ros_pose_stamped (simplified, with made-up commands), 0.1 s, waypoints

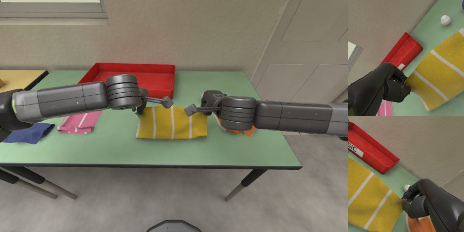R 520 -117 127, 29 5 -96, 96 1 29, 0, tips 15 45 121, 21 56 125, 4 56 124, -13 53 122, -28 55 110. L 522 126 127, 11 18 -98, -99 8 -9, 0, tips 15 -42 123, 20 -54 125, 4 -51 125, -13 -48 122, -28 -50 109. Base. Head 0 40. Camera 141 0 513, 68 0 -74, 0 -100 0
right_pose: {position: {x: 0.5201, y: -0.1172, z: 0.1269}, orientation: {x: 0.693, y: 0.706, z: 0.120, w: 0.087}}
right_gripper: {position: 0.0000}
right_thumb: {thumb_x: 0.0152, thumb_y: 0.0454, thumb_z: 0.1211}
right_index: {index_x: 0.0210, index_y: 0.0560, index_z: 0.1245}
right_middle: {middle_x: 0.0040, middle_y: 0.0556, middle_z: 0.1242}
right_ring: {ring_x: -0.0128, ring_y: 0.0530, ring_z: 0.1217}
right_little: {little_x: -0.0277, little_y: 0.0548, little_z: 0.1095}
left_pose: {position: {x: 0.5220, y: 0.1262, z: 0.1267}, orientation: {x: -0.678, y: 0.727, z: 0.031, w: 0.101}}
left_gripper: {position: 0.0000}
left_thumb: {thumb_x: 0.0150, thumb_y: -0.0421, thumb_z: 0.1228}
left_index: {index_x: 0.0204, index_y: -0.0544, index_z: 0.1249}
left_middle: {middle_x: 0.0038, middle_y: -0.0506, middle_z: 0.1246}
left_ring: {ring_x: -0.0129, ring_y: -0.0483, ring_z: 0.1216}
left_little: {little_x: -0.0278, little_y: -0.0499, little_z: 0.1095}
base: {forward: 0.0000, left: 0.0000, turn_left: 0.000}
head: {pan: 0.001, tilt: 0.698}

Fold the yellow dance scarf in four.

right_pose: {position: {x: 0.5504, y: -0.1182, z: 0.1105}, orientation: {x: 0.692, y: 0.716, z: 0.081, w: 0.045}}
right_thumb: {thumb_x: 0.0159, thumb_y: 0.0491, thumb_z: 0.1192}
right_index: {index_x: 0.0205, index_y: 0.0507, index_z: 0.1226}
right_middle: {middle_x: 0.0042, middle_y: 0.0549, middle_z: 0.1243}
right_ring: {ring_x: -0.0128, ring_y: 0.0529, ring_z: 0.1217}
left_pose: {position: {x: 0.5524, y: 0.1259, z: 0.1099}, orientation: {x: -0.655, y: 0.752, z: 0.031, w: 0.064}}
left_gripper: {position: 0.0003}
left_thumb: {thumb_x: 0.0164, thumb_y: -0.0516, thumb_z: 0.1195}
left_index: {index_x: 0.0205, index_y: -0.0478, index_z: 0.1228}
left_middle: {middle_x: 0.0042, middle_y: -0.0490, middle_z: 0.1235}
left_ring: {ring_x: -0.0129, ring_y: -0.0491, ring_z: 0.1216}
left_little: {little_x: -0.0277, little_y: -0.0509, little_z: 0.1095}
base: {forward: 0.0001, left: -0.0008, turn_left: 0.000}
head: {pan: 0.013, tilt: 0.698}
